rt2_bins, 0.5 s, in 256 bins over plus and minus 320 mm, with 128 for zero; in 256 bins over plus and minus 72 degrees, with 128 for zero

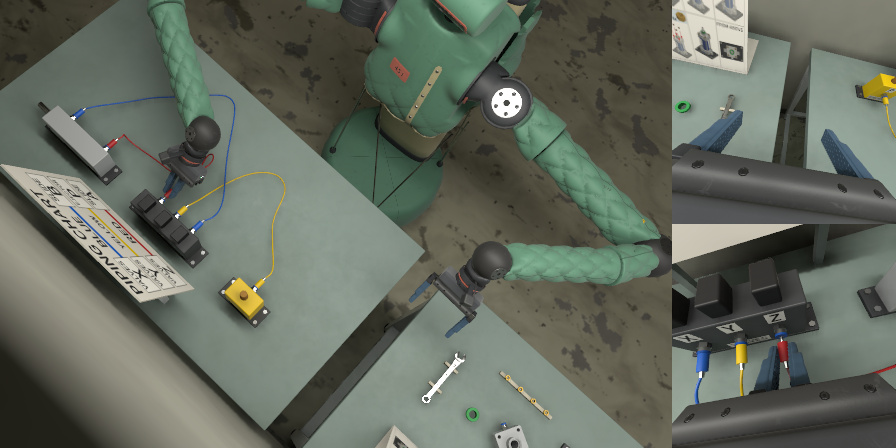R 804 -310 59, 67 -4 -74, -7 -100 0, 13. L 651 427 209, 70 -7 -71, -9 -100 0, 110. Camera 1049 240 1634, -28 -9 -95, -63 77 11

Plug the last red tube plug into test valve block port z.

0 132 128 128 128 127 127 255 128 128 128 128 128 128 0
